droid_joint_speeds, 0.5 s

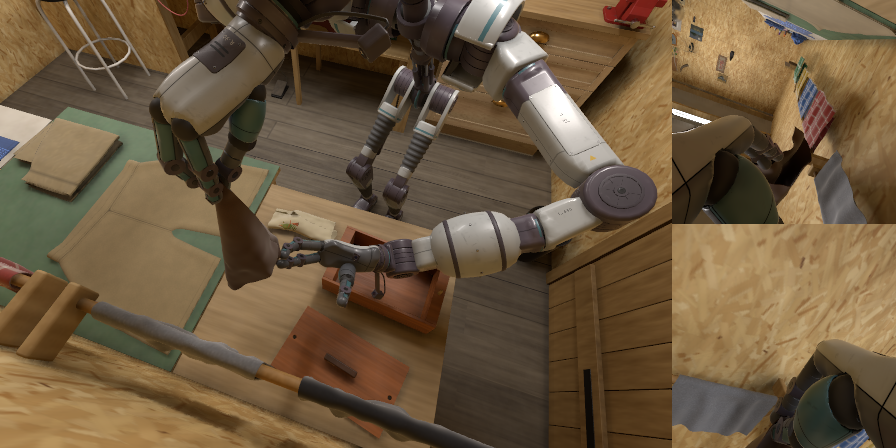R joints 139 7 -72 73 46 -97 65, 876 115 1384, 34 -6 -94, 92 -17 34, 0, tips 22 50 153, 31 64 155, 5 58 153. L joints 113 60 -109 107 -92 -52 56, 828 209 1093, 80 2 59, -3 100 0, 119, tips 21 13 152, 30 -130 154, 5 -130 155. Torso joints 397. Camera 974 356 1690, -40 -27 -88, -59 81 2

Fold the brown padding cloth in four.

[0.00, 0.00, 0.00, 0.00, 0.00, 0.00, 0.00, 1.00, 0.000, 0.000, 0.000, 0.000, 0.000, 0.000, 0.000, 0.000, 0.000, 0.03, -0.10, -0.04, -0.26, -0.26, -0.16, 0.26, 0.00, 0.000, 0.000, 0.000, 0.000, 0.000, 0.000, 0.000, 0.000, 0.000, 0.000]
